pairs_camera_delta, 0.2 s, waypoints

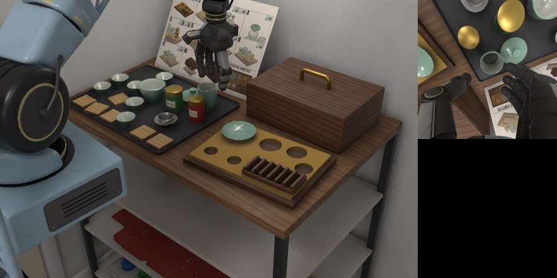R 23 -189 1582, 2 81 59, -35 -55 76, 69, tips 0 -47 176, 30 45 178, 0 45 178, -30 44 178. Base. Camera 838, -3 -83 -56

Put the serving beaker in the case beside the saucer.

position x=-13 y=-11 z=-7 rotation rx=-0.1 ry=-2.6 rz=-1.8 grip=-1 thumb thumb_x=+0 thumb_y=+0 thumb_z=+0 index index_x=+0 index_y=+0 index_z=+0 middle middle_x=+0 middle_y=+0 middle_z=+0 ring ring_x=+0 ring_y=+0 ring_z=+0 | base forward=+0 left=+0 turn_left=+0.0
